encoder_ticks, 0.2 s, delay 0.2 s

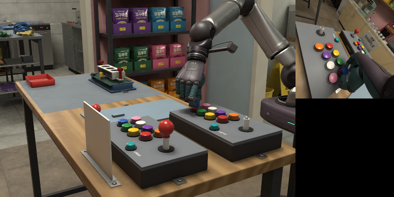R joints 58 41 80 102 -32 39 -16, 541 78 59, 0 0 -100, 73 69 0, 14, tips 17 26 106, 17 65 108, 6 44 73, -10 41 64, -21 39 58. Torso joints 506. Camera 1038 922 363, -36 -89 -28, -92 38 -1
2703,2517,2962,3205,1680,2488,1862,14,17,26,106,17,65,108,6,44,73,-10,41,64,-21,39,58,506

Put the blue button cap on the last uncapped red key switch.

2700,2523,2958,3207,1678,2483,1860,12,17,27,106,18,63,107,6,44,73,-10,41,64,-21,39,59,506
